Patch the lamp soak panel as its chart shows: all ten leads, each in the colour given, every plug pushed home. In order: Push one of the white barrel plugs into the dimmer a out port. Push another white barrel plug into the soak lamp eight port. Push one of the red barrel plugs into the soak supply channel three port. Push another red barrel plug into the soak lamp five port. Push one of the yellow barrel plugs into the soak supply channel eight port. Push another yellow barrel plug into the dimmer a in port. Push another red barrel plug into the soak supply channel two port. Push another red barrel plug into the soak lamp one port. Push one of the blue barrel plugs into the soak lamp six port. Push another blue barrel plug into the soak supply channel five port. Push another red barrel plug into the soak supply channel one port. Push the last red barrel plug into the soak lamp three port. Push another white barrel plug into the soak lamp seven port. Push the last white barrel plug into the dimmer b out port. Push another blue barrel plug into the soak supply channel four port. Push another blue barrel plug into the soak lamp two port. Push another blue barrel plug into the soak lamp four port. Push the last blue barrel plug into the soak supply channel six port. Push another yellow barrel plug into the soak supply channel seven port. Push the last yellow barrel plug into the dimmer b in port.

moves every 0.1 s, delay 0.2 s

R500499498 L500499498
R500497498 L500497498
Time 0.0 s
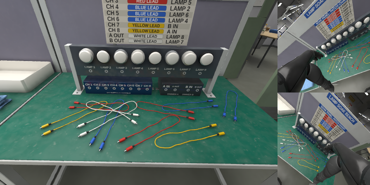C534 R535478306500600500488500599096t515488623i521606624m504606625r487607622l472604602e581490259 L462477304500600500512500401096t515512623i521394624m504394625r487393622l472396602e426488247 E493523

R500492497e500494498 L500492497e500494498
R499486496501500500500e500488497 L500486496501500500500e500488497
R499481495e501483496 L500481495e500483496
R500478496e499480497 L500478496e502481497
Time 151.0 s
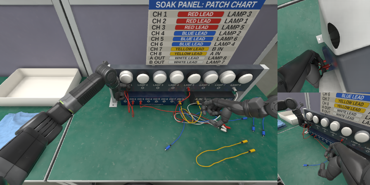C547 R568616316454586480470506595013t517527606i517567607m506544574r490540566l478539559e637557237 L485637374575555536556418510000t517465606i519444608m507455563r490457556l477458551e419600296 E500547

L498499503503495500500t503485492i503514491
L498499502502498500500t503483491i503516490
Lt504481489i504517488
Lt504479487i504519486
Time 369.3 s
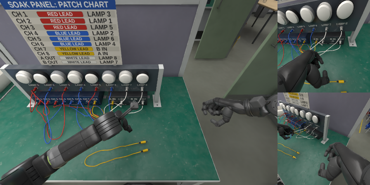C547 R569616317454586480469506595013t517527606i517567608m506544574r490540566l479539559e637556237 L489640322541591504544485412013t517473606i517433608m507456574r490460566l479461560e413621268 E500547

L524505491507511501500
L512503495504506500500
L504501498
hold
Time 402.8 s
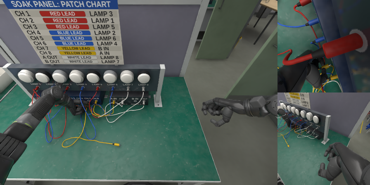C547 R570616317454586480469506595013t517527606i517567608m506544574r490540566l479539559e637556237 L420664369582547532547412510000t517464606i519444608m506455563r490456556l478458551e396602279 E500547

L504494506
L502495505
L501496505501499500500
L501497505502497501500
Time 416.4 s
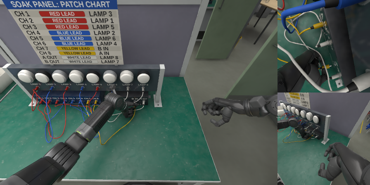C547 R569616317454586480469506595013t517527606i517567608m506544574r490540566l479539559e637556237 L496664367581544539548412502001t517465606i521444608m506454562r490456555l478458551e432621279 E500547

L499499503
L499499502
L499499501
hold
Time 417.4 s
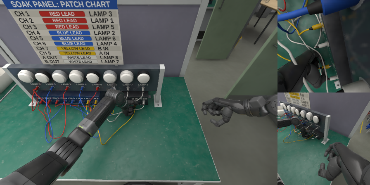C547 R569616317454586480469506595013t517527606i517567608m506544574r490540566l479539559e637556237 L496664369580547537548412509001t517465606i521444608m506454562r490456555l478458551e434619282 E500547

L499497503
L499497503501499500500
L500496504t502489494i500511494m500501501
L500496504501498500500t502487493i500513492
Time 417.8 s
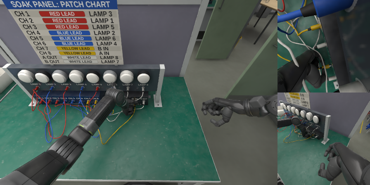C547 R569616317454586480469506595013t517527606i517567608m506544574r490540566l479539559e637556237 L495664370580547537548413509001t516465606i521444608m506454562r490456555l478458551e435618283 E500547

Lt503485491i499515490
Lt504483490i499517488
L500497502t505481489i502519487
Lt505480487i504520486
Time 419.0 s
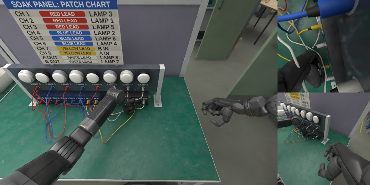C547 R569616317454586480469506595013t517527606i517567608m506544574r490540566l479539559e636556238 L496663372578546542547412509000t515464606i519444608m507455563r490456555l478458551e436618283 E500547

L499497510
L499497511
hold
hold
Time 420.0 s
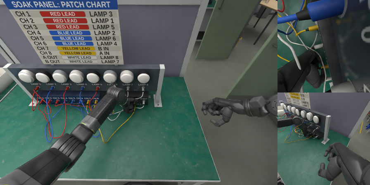C547 R569616317454586480469506595013t517527606i517567608m506544574r490540566l479539559e637556238 L496663374578547542547412510000t514464606i518444608m507455563r490456555l478458551e437617285 E500547

L499499498t503509502i499490500m499501509r500501508
L497496489t502510503i499491501m499499508l500500502e491503495
L494490478t501507500i499493500m499498505r500501503l500500502
L491480469500500501500t500505499i499496500r500500502
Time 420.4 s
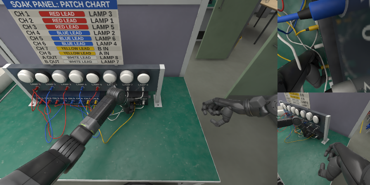C547 R569616317454586480469506595013t517527606i517567608m506544574r490540566l479539559e636556237 L496663373578546543547412509007t517469606i518437607m507458572r490459562l479461556e436618284 E500547

L489471464500501502500r500500501l500500502
L485467460499506506500t499497499i500502500m500500499
L482466459499511509500t500490497i501509497m501500497r500500498l501500499
L476469466500517511500t499499500i500502500m500500498r500500499l501500501e467490499
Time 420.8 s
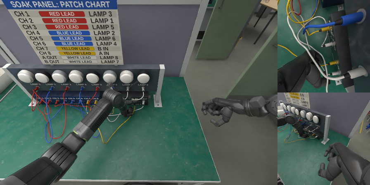C547 R569616317454586480469506595013t517527606i517567608m506544574r490540566l479539559e636556237 L493656362577547543548413509018t518476606i517430607m506456577r490460566l478461558e428621277 E500547

L473473474501522512500t500499500i500502500m500500499
L470476481503525513500t501494498i501506498m500500497r500500498l500500499
L471478484504526512500t500501500i500501500m500501500r500500501l500500501
L472480485505525511500t500503501i500497501m500500501l500500501
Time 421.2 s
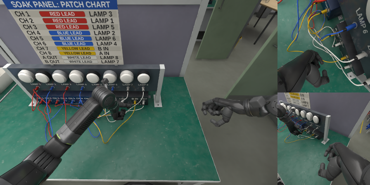C547 R569616317454586480469506595013t517527606i517567608m506544574r490540566l479539559e636556237 L485645349577557530560420500011t517471605i518435607m506456574r490460565l479461559e416619276 E500547

L472481485506525511500i499495502
L472483485507525510500
L472485486508525509500
L472487486509525508500
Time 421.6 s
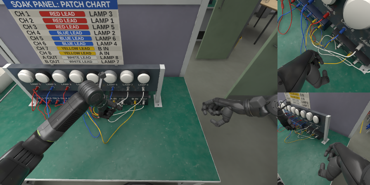C547 R569616317454586480469506595013t517527606i517567608m506544574r490540566l479539559e637556237 L472637341571570505568434468012t517472606i518434607m506456574r490460566l479461560e404611276 E500547

L472487486510524507500
L473488485510524506500
L472488485511525505500
L473488486511524503500
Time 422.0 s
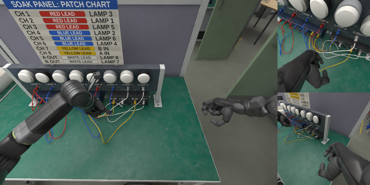C547 R569616317454586480469506595013t517527606i517567608m506544574r490540566l479539559e637556237 L461631334561578492559447439013t518473606i517433608m506456574r490460566l479461560e391604271 E500547

L473487486512524502500e466470470
L474487486512525501500
L473487486512525500500
L474487486512524499500
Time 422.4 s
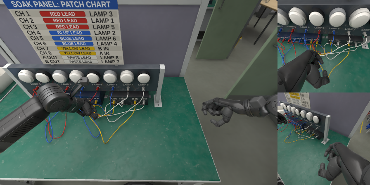C547 R569616317454586480469506595013t517527606i517567608m506544574r490540566l479539559e637556237 L450627328553584485536462415013t518473606i517433608m506456574r490460566l479461560e378594260 E500547

L474486486512524498500
L475486486511525497500
L474486487511525496500
L477487489510522496500
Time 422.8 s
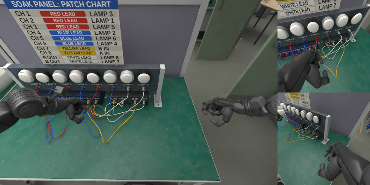C547 R570616317454586480469506595013t517527606i517567608m506544574r490540566l479539559e637556237 L440622323547586482503478402013t518473606i517433608m506456574r490460566l479461560e366578246 E500547

L481489492508517496500
L489493496504510497500
hold
L500499500500501499500
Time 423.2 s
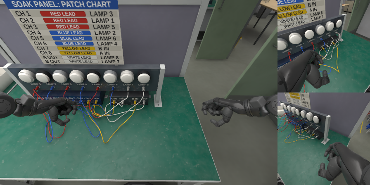C547 R570616317454586480469506595013t517527606i517567608m506544574r490540566l479539559e637556238 L430617318546587480473492404013t518473606i517433608m506456574r490460566l479461560e362559238 E500547

hold
hold
hold
hold
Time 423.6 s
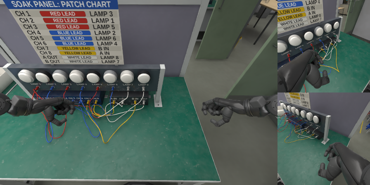C547 R570616317454586480469506595013t517527606i517567608m506544574r490540566l479539559e637556237 L429616317546586480469494405013t518473606i517433608m506456574r490460566l479461560e362557238 E500547

L501500500
hold
L501500501
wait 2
L500500500
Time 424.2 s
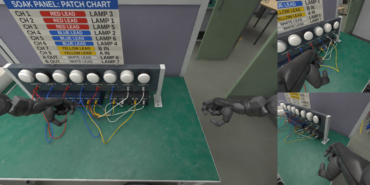C547 R570616317454586480469506595013t517527606i517567608m506544574r490540566l479539559e637556237 L429616317546586479469494405013t518473606i517433608m506456574r490460566l479461560e362557238 E500547

hold
hold
hold
hold
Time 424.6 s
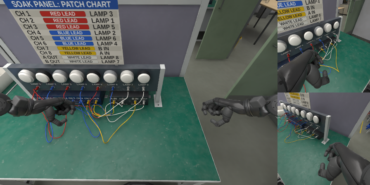C547 R570616317454586480469506595013t517527606i517567608m506544574r490540566l479539559e637556237 L429616317546586479469494405013t518473606i517433608m506456574r490460566l479461560e362558238 E500547

hold
hold
hold
hold
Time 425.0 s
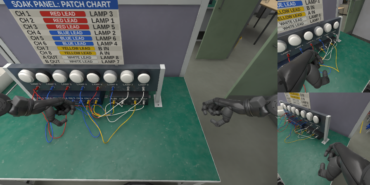C547 R570616317454586480469506595013t517527606i517567608m506544574r490540566l479539559e637556237 L429616317546586479469494405013t518473606i517433608m506456574r490460566l479461560e362558238 E500547

done
